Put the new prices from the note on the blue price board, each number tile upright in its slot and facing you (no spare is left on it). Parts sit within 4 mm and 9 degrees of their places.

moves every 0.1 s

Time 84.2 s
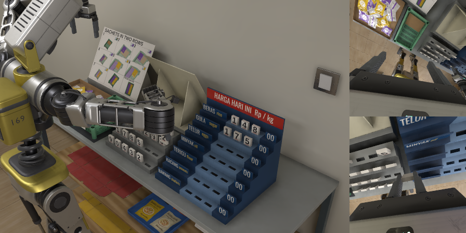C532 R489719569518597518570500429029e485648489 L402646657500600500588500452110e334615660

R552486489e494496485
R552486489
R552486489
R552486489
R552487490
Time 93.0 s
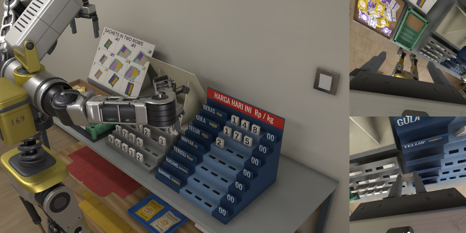C532 R498712575517597519571501430029e487645495 L402646657500600500588500452110e334615660

R543494478e494501479
R543494478e494502481
R543494478e495504485
R544493478e496503489
R543494478e497502492
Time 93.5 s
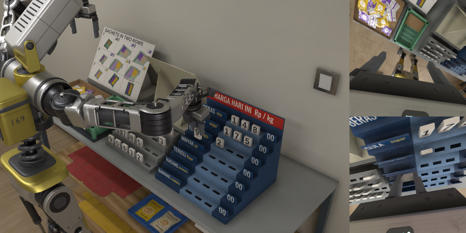C532 R520709562517597519571501430029e484646486 L402646657500600500588500452110e334615660

R543494478e498501495
R543495479e500500500
R543498484e503498508
R540503490
R533508497500501499500
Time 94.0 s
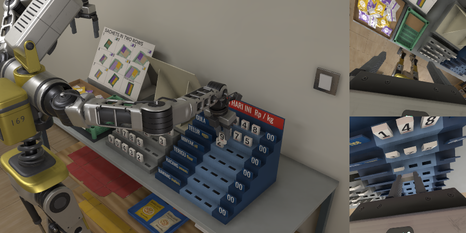C532 R542709552517597519571501430029e484646488 L402646657500600500588500452110e334615660

R524511501
R514511502
R506510502
R502507501
R501504500
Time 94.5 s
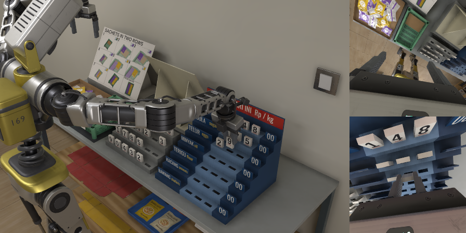C532 R548714553518597519571501429029e487647493 L402646657500600500588500452110e334615660

hold
hold
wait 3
R499505500
R499510501
R500512500
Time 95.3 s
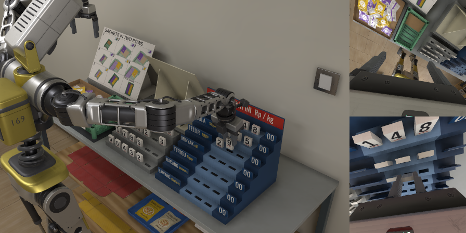C532 R547716553518597519571501429029e487648494 L402646657500600500588500452110e334615660

R500510500
R500509500
R500508501
R500507500
R500504500
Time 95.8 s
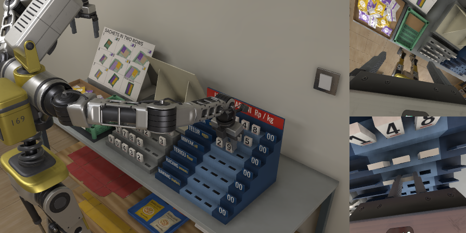C532 R547721553518597519571501429029e487650494 L402646657500600500588500452110e334615660

R500502500
R500501500499500500500
hold
hold
R500501500500500500515
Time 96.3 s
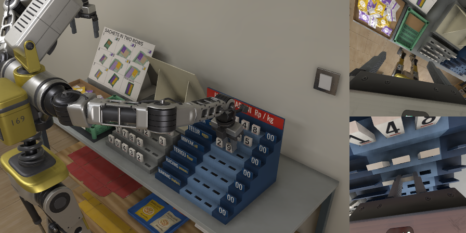C532 R547721553518597518571500429029e487650495 L402646657500600500588500452110e334615660

R500501500500500500508
hold
hold
hold
hold
R498493498
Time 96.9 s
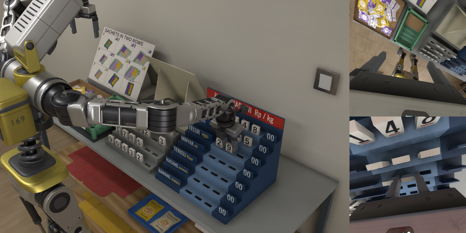C532 R547721553518597518571500429037e487650495 L402646657500600500588500452110e334615660

R496486496
R493480493
R489478493
R481478499
R472482507
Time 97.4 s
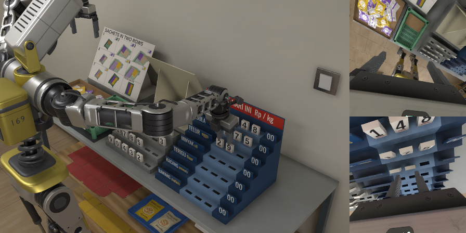C532 R540710551518597518570500429037e485648488 L402646657500600500588500452110e334615660

R465493516e497493494
R462502524
R460506528500499500500
R459507528
R459507528
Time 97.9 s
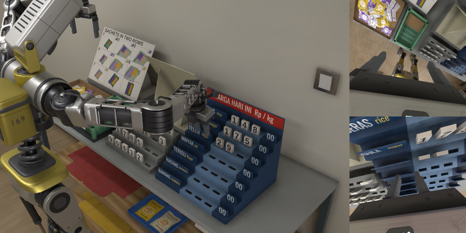C532 R520712565519597518571499430037e485646488 L402646657500600500588500452110e334615660

R459507527
R459507528
R459507527e506496525
R460507528e505493527
R461507527e504494531
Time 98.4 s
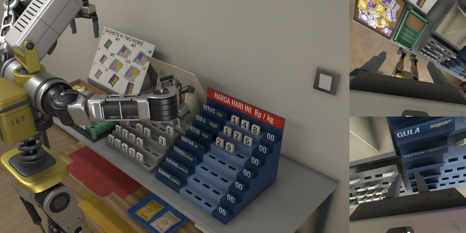C532 R499716581519597518571499430037e488644500 L402646657500600500588500452110e334615660

R467508526
R474509524
R484511520
R492510515
R497507510
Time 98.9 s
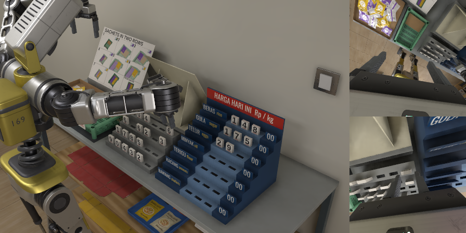C532 R490720592518597518571499429037e490644514 L402646657500600500588500452110e334616660

R499505505
hold
hold
hold
R501508501501500500500
R502515502
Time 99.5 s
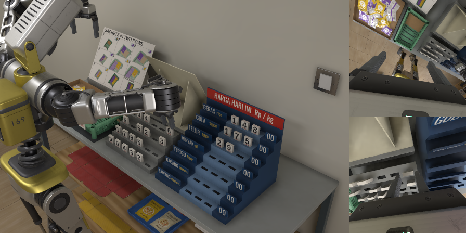C532 R490722593519596519571500430037e490645516 L402646657500600500588500452110e334616660

R503517503
R503513503
R501509502
hold
R500501500
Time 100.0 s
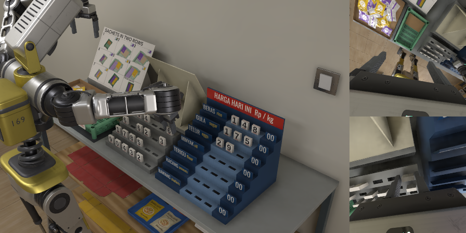C532 R491728594518596519571500430037e490648518 L402646657500600500588500452110e334616660

R500500500500500500485
hold
R500500500
hold
hold
R500500500500500500490
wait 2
R500495500
R500489500
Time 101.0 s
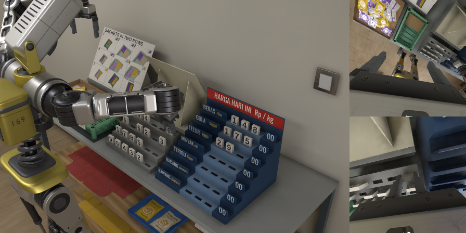C532 R491728594518596519571500430029e490648517 L402646657500600500588500452110e334616660

R498481498e500490494
R496476494e499486492
R497473489
R501472483
R511472478
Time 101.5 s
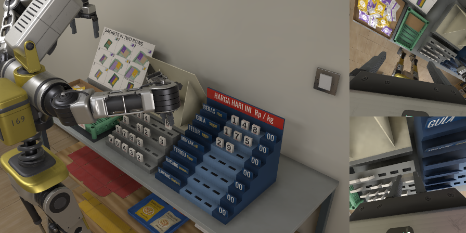C532 R490715590519596519571500430029e489642511 L402646657500600500588500452110e334615660

R521477474
R533486471
R542494469
R546498469500501500500e494505471
R547499469e493502474
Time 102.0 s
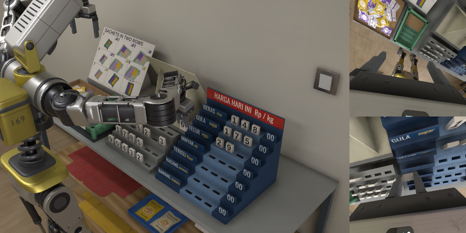C532 R507708574518596519571501429029e486644493 L402646657500600500588500452110e334615660

R546498469
R546498468
R546497468
R546498468
R546498469
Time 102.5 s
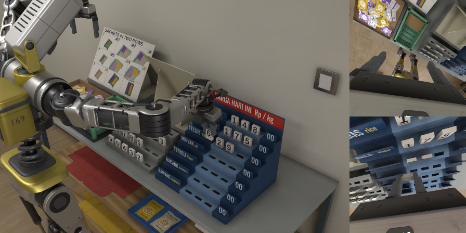C532 R531707555518596519571501429029e483646484 L402646657500600500588500452110e334615660

R545499470
R543502477
R540506485e506497517
R532510493
R523512498
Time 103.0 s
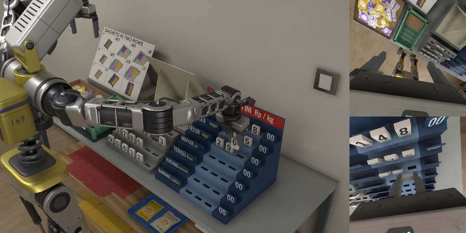C532 R552709544518597519571501429029e485647490 L402646657500600500588500452110e334615660

R513512501
R506510502
R502506502
R500504501
hold
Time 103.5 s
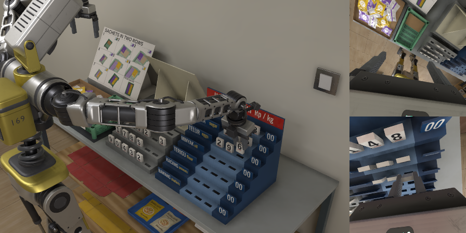C532 R556714544518596519571501429029e487648494 L402646657500600500588500452110e334615660

hold
hold
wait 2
R501505500499500500500
R502510500
R501512501
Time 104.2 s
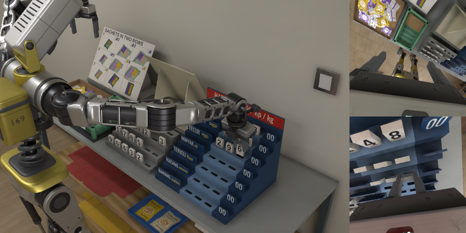C532 R556716544518597518571500429029e487649495 L402646657500600500588500452110e334615660

R501510500
R500509500
R500508500
R500510500
R501507500
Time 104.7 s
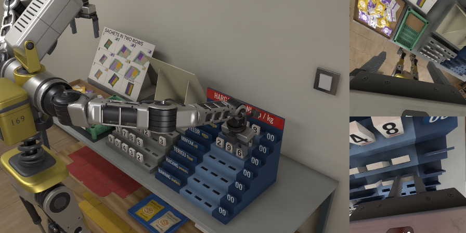C532 R556721544518597518571500429029e487651496 L402646657500600500588500452110e334615660

hold
hold
hold
R500501500500500500514
R500501500500500500508
hold
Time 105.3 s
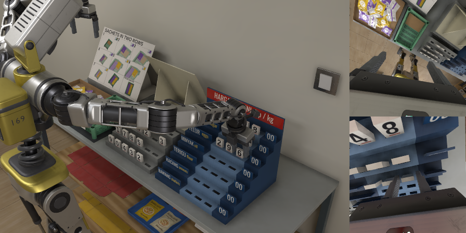C532 R556721544518597518571500429037e487651496 L402646657500600500588500452110e334615660

hold
hold
hold
R498493498
R496486496
R493480493
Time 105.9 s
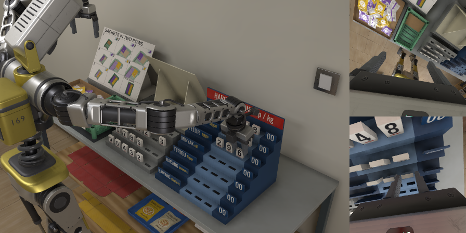C532 R555717543518597518571500429037e487650494 L402646657500600500588500452110e334615660

R489478493
R480481496
R470488500499500501500
R461500507
R455510513
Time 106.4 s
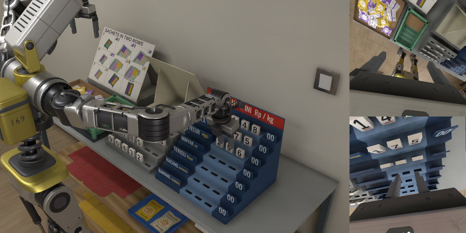C532 R540712544518597517571499429037e482648483 L402646657500600500588500452110e334615660

R453515515499499501500e495501490
R452515516499499502500e497500494
R452515516499500502500e499501498
R452516515499500502500e500502500
R452516515499500502500e502501504
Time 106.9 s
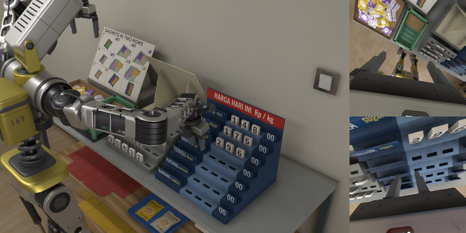C532 R515720553516597515571500429037e481649479 L402646657500600500588500452110e334615660

R452515516499500502500
R453515515
R453515515499500501500
R452515515499500502500
R452515516499500502500
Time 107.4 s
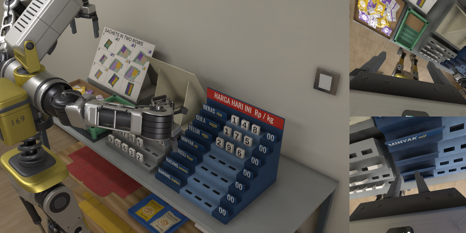C532 R490728563514598514571500429037e484650486 L402646657500600500588500452110e334615660

R453515516499500502500e510500531
R453515515e509501537
R452515515499500501500
R453515515499500501500
R461515515499500501500
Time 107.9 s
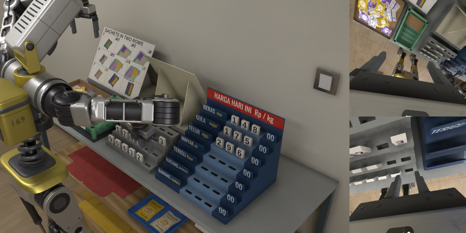C532 R465736572512599512571499429037e490652506 L402646657500600500588500452110e334616660

R471516515
R482516514500500501500
R490514511
R496509507500500501500
R499505504
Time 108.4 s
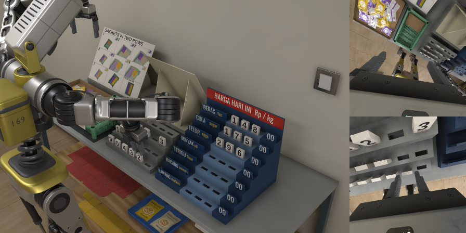C532 R458743578511599511571500429037e490658519 L402646657500600500588500452110e334616660

hold
R500501501
hold
R500500500
R500501500
R501508500
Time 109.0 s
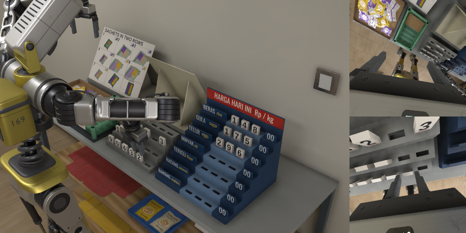C532 R458744579511599511571500429037e490658520 L402646657500600500588500452110e334616660

R501515501
R501516502e498507507
R502513502e499504505
R501509501
hold
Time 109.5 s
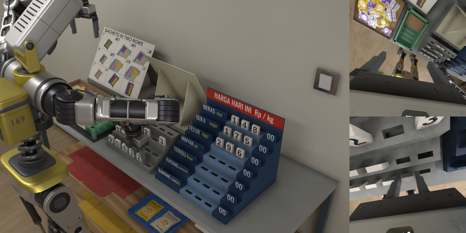C532 R459751579511599511571500429037e490661522 L402646657500600500588500452110e334615660

R500501500
R500500500500500500485
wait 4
R500500500500500500490
hold
hold
R500495500
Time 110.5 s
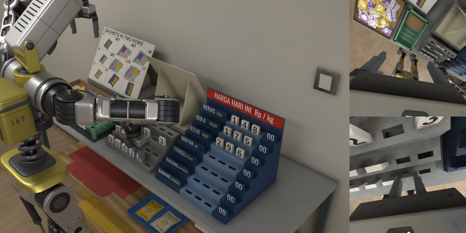C532 R459751579511599511571500429029e490662522 L402646657500600500588500452110e334615660

R500489500
R498482498
R496477494
R497471490
R502469487e502480481
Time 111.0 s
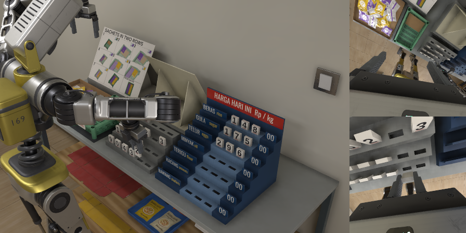C532 R458739576511599511571500429029e490657518 L402646657500600500588500452110e334615660

R513469485
R524471484
R537477484
R546483484
R550487485
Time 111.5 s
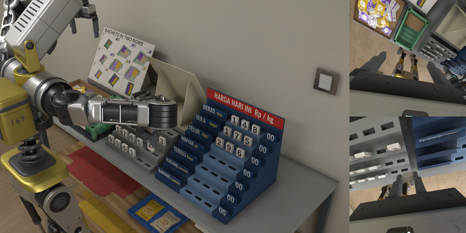C532 R475726567510599511571501429029e488649497 L402646657500600500588500452110e334615660

R550488485500500499500
R550487486
R550487485
R550487485
R550487485e495498490
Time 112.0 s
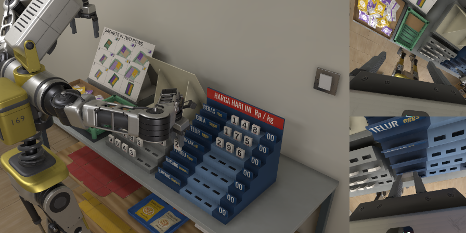C532 R501719558511599511571501429029e482649483 L402646657500600500588500452110e334615660

R550487485e497495495
R550488486
R547493491
R542499497
R534505501
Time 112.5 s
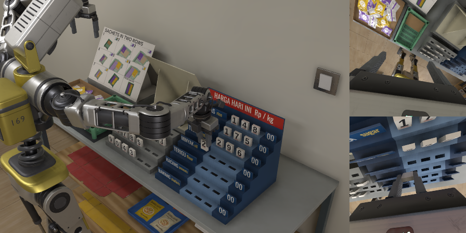C532 R525715552511599511571501429029e483647484 L402646657500600500588500452110e334615660

R525508504
R514510504
R506509503
R502507501
R500504500
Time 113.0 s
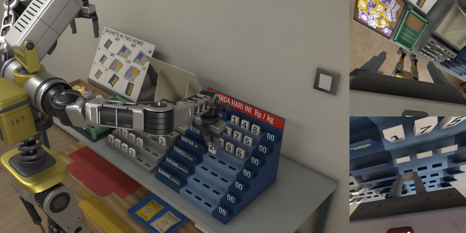C532 R531720553511599511571500429029e485648489 L402646657500600500588500452110e334615660

hold
hold
R500500500
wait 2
R501507501
R501514501
R500515500
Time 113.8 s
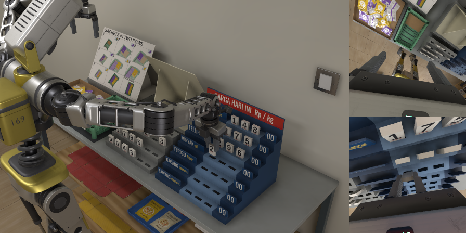C532 R531723553511599511571500429029e486649490 L402646657500600500588500452110e334615660

R500511500
R500509500
R500508500
R500510500
R501506500
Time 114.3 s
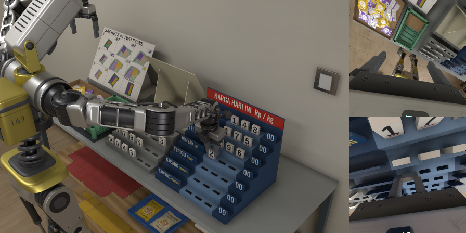C532 R531728553511599511571500429029e486651491 L402646657500600500588500452110e334615660

hold
hold
hold
R500501500499500500514
R500501500499500500508
hold
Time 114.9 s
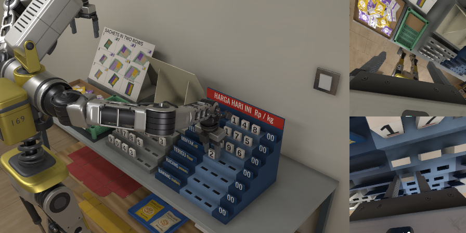C532 R531729553511599510571500429037e486651492 L402646657500600500588500452110e334615660

hold
R500500500
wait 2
R498493498
R496486496
R493480493
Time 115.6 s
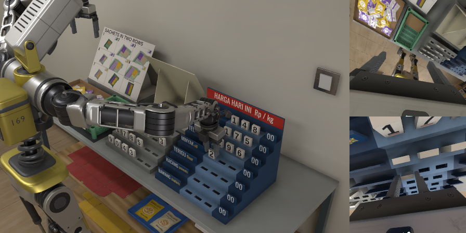C532 R530726552511599510571500429037e486650490 L402646657500600500588500452110e334615660

R489477494
R482477501501500500500e495493488
R475481510e497492494
R469489521500500499500
R465497531501500499500
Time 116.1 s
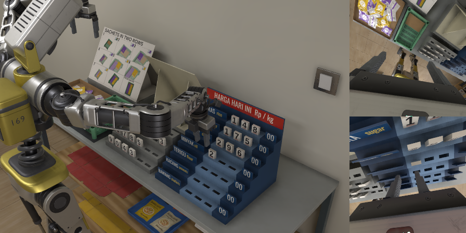C532 R520716556512599511571499429037e484647486 L402646657500600500588500452110e334615660

R462501535
R462501535501500500500
R462500535501500499500e507492527
R462501535501500499500e507493532
R463501535502500499500e505493534
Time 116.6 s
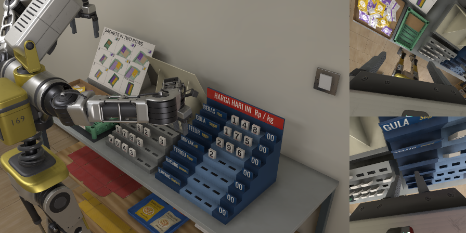C532 R500716576514598513570499429037e488644499 L402646657500600500588500452110e334615660

R463501535
R463500535502500499500
R462500535
R462501535
R463501535501500499500e495497545
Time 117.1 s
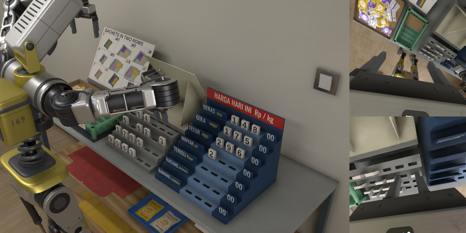C532 R481716595516598515570500429037e490642520 L402646657500600500588500452110e334616660

R463500535502500499500e492496544
R462500535e489498544
R462501535502499499500e486500544
R464501534e483502543
R470504532e483503537
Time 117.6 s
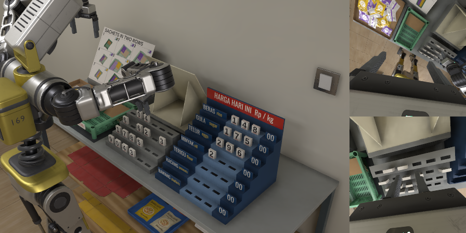C532 R462717615518597517571500429037e484642545 L402646657500600500588500452110e334615660

R478506529501500500500
R487508523
R493509517501500499500
R498507511
R500504506
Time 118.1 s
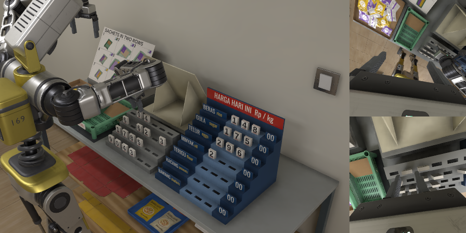C532 R456721627519596518571499429037e478645557 L402646657500600500588500452110e334615660

R500502502
hold
hold
R502508501500500501500
R503515502
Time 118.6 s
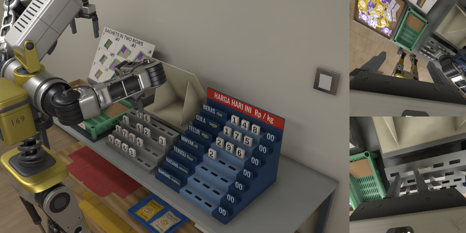C532 R456722627518597518571500429037e478646557 L402646657500600500588500452110e334615660

R504517502
R502513502
R501508502
hold
R500501500
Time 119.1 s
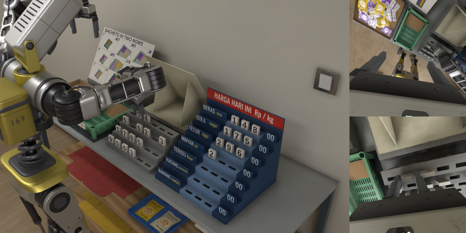C532 R457728628518597518571500429037e478650558 L402646657500600500588500452110e334615660

R500500500500500500485
hold
hold
R500501500
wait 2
R500495500500500500490
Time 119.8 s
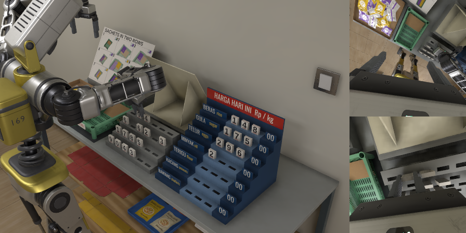C532 R457728628518597518571500429029e478650558 L402646657500600500588500452110e334615660

R500489500
R498481498
R496476494e502484495
R497473488e505479489
R500473482
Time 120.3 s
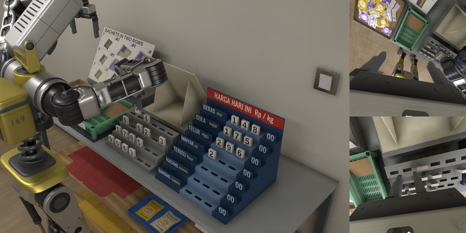C532 R456717625518596519571500429029e479643555 L402646657500600500588500452110e334615660

R509476476
R519481470
R530490466
R538497464
R541502463e515501452
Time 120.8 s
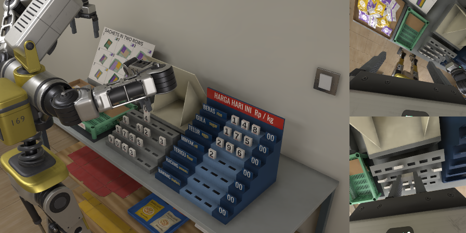C532 R469710607518597519571501429029e487639535 L402646657500600500588500452110e334615660

R541502463e511499451
R541501463
R541502463
R541502463
R541501463
